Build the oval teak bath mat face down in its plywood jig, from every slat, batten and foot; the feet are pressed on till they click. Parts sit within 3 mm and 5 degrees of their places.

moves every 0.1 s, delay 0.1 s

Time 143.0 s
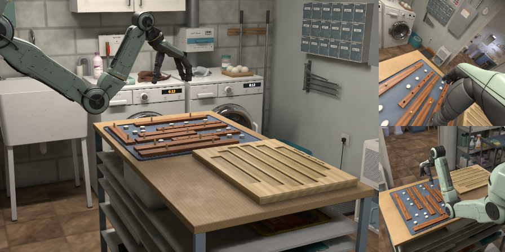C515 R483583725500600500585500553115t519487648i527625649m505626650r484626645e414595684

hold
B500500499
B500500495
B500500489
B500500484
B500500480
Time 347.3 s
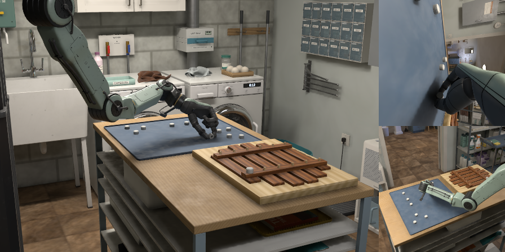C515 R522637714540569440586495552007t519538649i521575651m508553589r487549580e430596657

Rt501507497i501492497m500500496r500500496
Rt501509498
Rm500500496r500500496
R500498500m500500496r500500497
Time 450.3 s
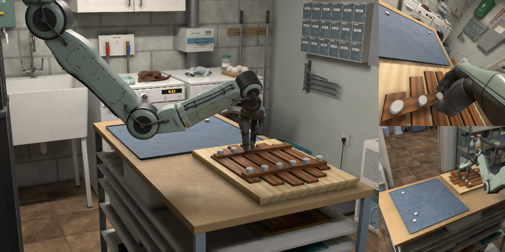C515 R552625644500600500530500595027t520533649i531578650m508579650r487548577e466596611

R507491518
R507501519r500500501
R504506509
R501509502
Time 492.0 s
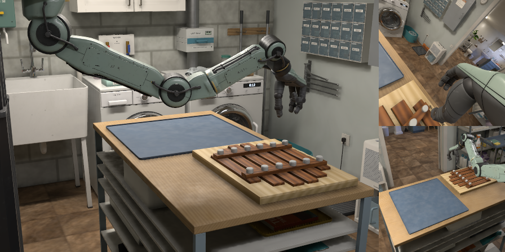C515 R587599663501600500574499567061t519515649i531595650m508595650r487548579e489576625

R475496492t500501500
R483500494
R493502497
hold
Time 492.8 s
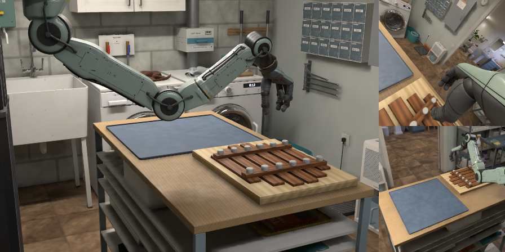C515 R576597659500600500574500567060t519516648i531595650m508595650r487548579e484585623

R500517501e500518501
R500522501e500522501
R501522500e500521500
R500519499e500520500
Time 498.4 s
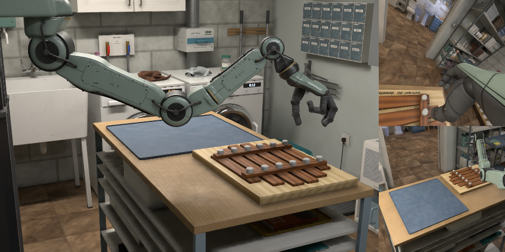C515 R596596615505600499598495483060t519516649i531595650m508596650r487548580e492587613

R498502500
hold
hold
hold
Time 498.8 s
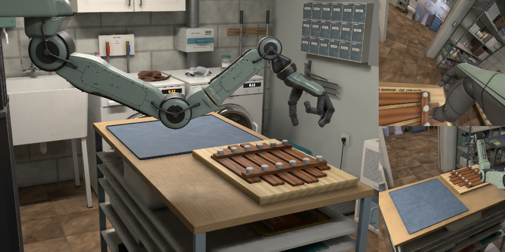C515 R595597615504600499598496483060t519516649i531595650m508596650r487548580e491588613

hold
hold
hold
hold
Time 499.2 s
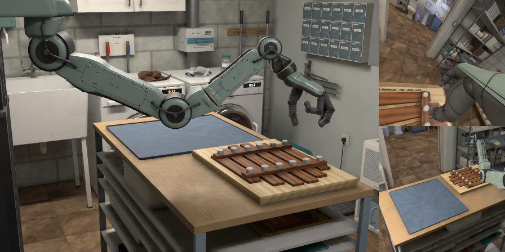C515 R595597615504600499599496483060t519516649i531595650m508596650r487548580e491588613

hold
hold
hold
hold
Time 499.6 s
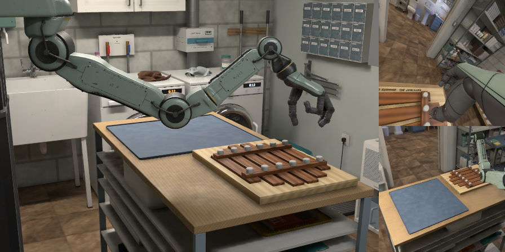C515 R595597615504600499599496483060t519516649i531595650m508596650r487548580e491588613

done
